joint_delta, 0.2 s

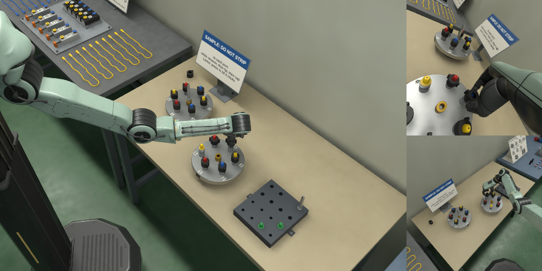R joints 3 50 43 37 -88 -83, 758 93 1002, 0 0 -100, 16 99 0, 16, tips 19 31 149, 20 78 150, 8 54 76, -14 51 67. Torso joints 768. Base. Camera 502 -1016 2328, 8 65 -75, 99 -13 0

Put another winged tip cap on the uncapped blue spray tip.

R500502497500500497484t500511497i501489497m500499501r500500500 B500500500
